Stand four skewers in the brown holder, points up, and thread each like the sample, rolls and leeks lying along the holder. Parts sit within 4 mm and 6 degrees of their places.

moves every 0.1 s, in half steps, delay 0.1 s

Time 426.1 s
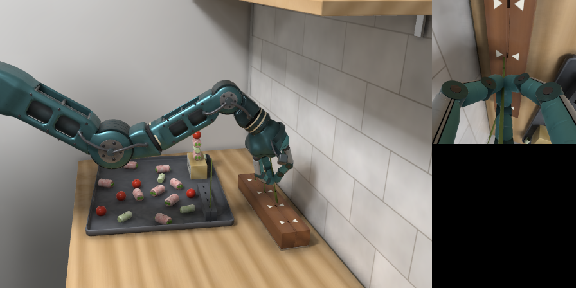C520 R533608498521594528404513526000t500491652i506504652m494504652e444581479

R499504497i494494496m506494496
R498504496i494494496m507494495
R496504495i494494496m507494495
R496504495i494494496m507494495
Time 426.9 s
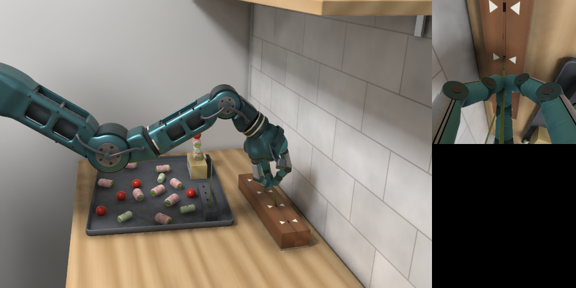C520 R532610497521593529404513526000t500492652i506504652m493504652e442582478

R500502500i494494496m507494495
R500502500i494494496m507494495
R500502500i494494496m507494495
Ri494494496m507494495
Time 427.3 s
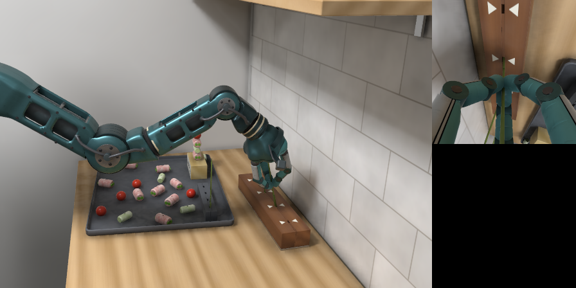C520 R532610496521593529404513526000t500492652i506504652m494504652e442583477

Ri494494496m507494495
Ri494494496m507494496
R502500501499500502500i494494496m506494496
R504498505495500504500i494494496m506494496
R507496512489502505500t500506496i494494496m507494495
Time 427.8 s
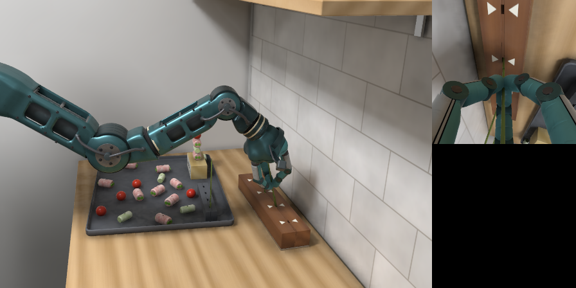C520 R533610496520594528404513526000t500492652i506504652m493504652e442582478

R509498516484502509500i494494496m507494495
R511498519482502509500i494494496m507494495
R512498518482504509500i494494496m506494496
R513500516483504508500i494494496m506494496
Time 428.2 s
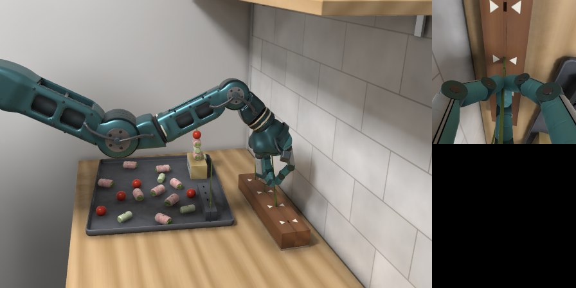C520 R534610500515597517404510526000t500492651i506504652m494504652e446576482

R512502515484502506500i494494496m506494496
R508504513486500507500i494494496m506494496
R504506508489500505500i494494496m506494496
R504508505493500503500i494494496m506494496
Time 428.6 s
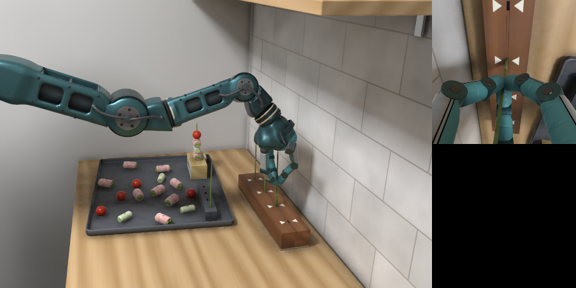C520 R536611502509599506404507527000t500492651i506504652m494504652e450565488

R502516504i494494496m506494496
R502520501i494494496m506494496
R498524499i494494496m506494496
R500522500i494494496m506494496
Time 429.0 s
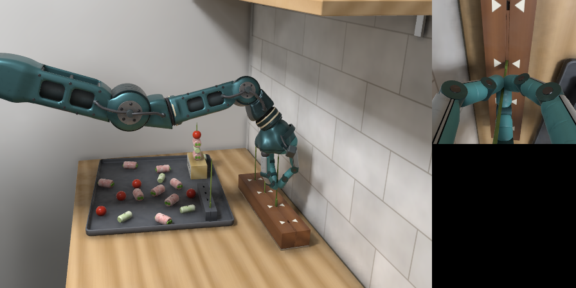C520 R537614503508600504404507526000t500492651i506504652m493504652e451563489

R500522500i494494496m506494496
R500516500i494494496m506494496
R500512500t500506497i494494496m506494496
R500508500t500505498i496496497m505495497
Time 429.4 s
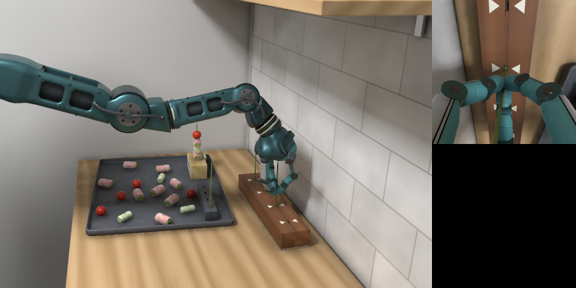C520 R537618502508600504404507527000t500492651i506504652m494504652e451564489

Rt500502499i499498499m502498499
Rt500499500i501500500m499500500
Rt500499500i501501500m499501500
Rt500498500i502501500m498501500
Rt500498500i502501500m498501500
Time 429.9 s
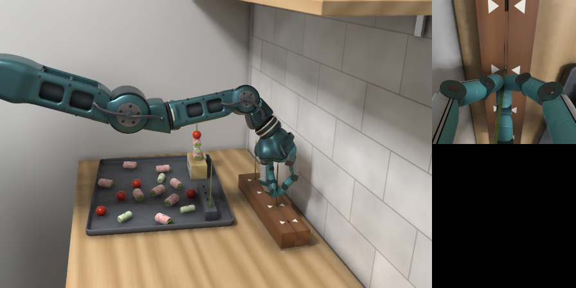C520 R537619502508600504404507527002t500490652i508504652m492504653e451564489

Rt500497500i503502500m497502500
Ri504502500m496502500
hold
hold
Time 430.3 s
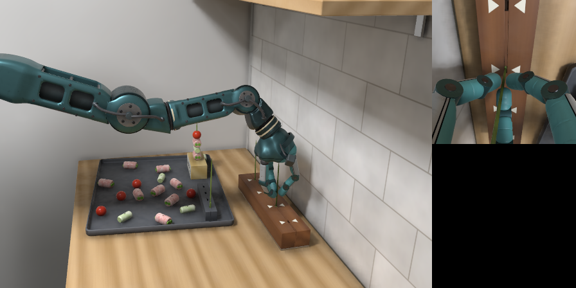C520 R537619503508600504404507527009t500487652i511506652m489506652e451564489

R501500498t500499500
hold
hold
hold
R500490500t500496501i504502500m496502500
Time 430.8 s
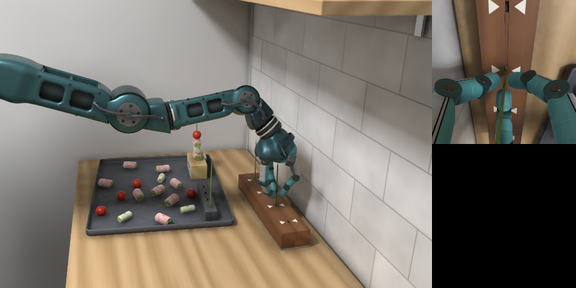C520 R537619502508600504404507527011t500486652i512507652m488507653e451564489

R499474502
R499444502
R499418502
R497402501
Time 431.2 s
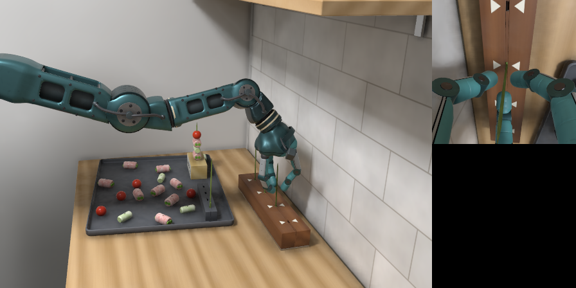C520 R537613502508600504404507527019t500482653i515509652m485509653e451563489

R490406500499502502500
R471426504
R447452507499504504500
R418478510497506508500
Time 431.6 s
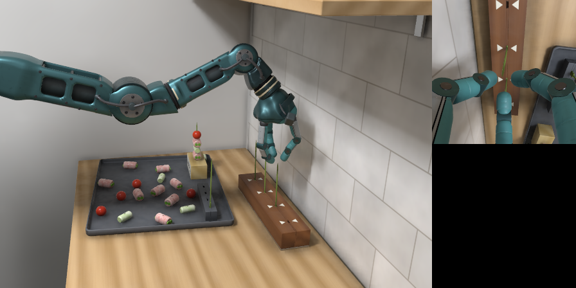C520 R534594503509600504404507527020t500482653i516509652m484509653e452560490

R399492514497506508500
R388502516497506508500
R389504514496506509500
R402504513496506509500
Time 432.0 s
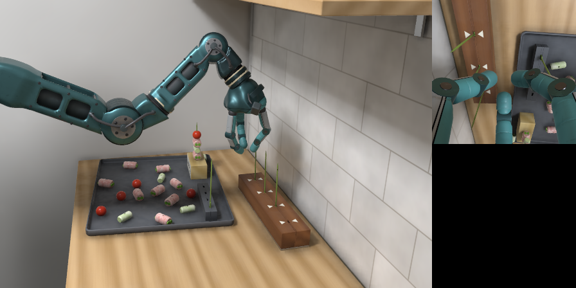C520 R514590506505600503405504531020t500482653i516509652m484509653e444574493

R420502511497506508500
R449502507
R474502502
R490502500499500504500
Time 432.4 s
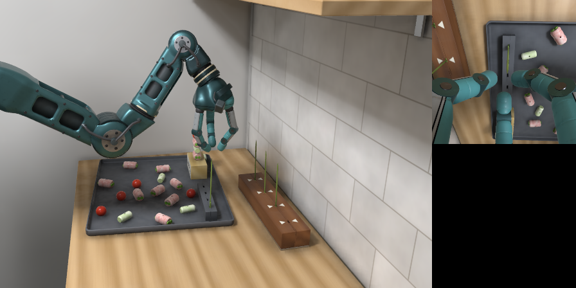C520 R497591508502600501406501535020t500482653i516509652m484509653e438582496

hold
hold
R502506501
R503512499
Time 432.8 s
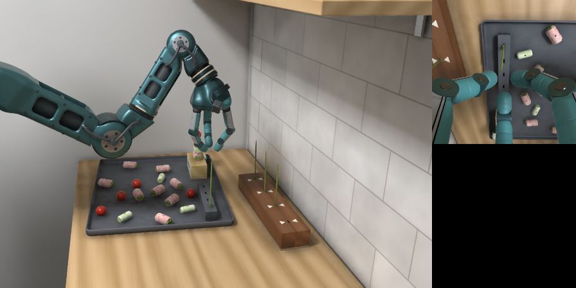C520 R496591508500600501406500535020t500482653i516509652m484509653e438582497

R504526501499502502500
R507540500
R504556501
R500570500
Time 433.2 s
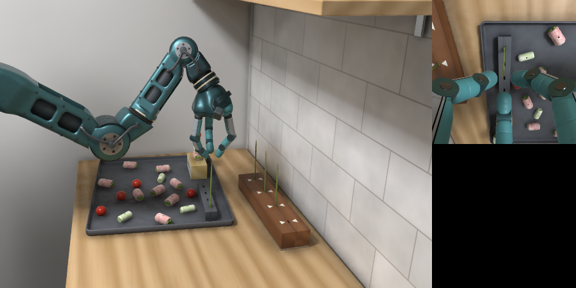C520 R497596508499600500407499536020t500482653i516509652m484509653e437584496

R498574499
R497574501
R498564499
R498550499
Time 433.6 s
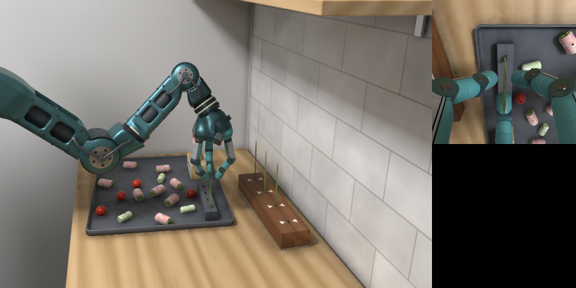C520 R497611508499600500407499536020t500482653i516509652m484509653e431591493

R500530500
R500514500
hold
hold
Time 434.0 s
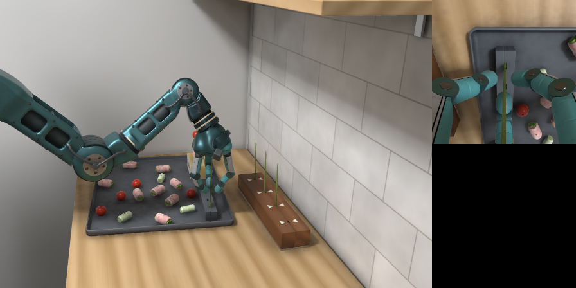C520 R496619508499600500407499536020t500482653i516509652m484509653e428594492

Rt500504500i498499500m503498500
R500500500t500506500i496497500m505497500
Rt500506500
Rt500506500i495497500m505497500
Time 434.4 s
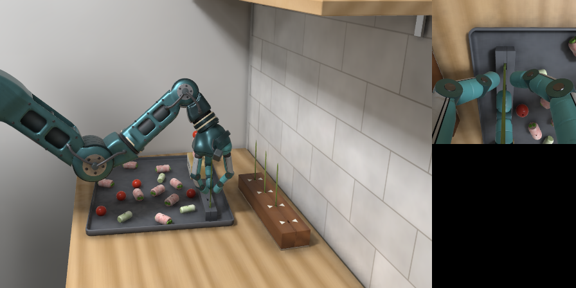C520 R496619508499600500407499536013t500486653i514508653m487508653e428594492

Rt500506500i495497500m505497500
Rt500506500i495497500m505497500
Rt500505500i495497500m505497500
Rt500503499i495497499m505497499
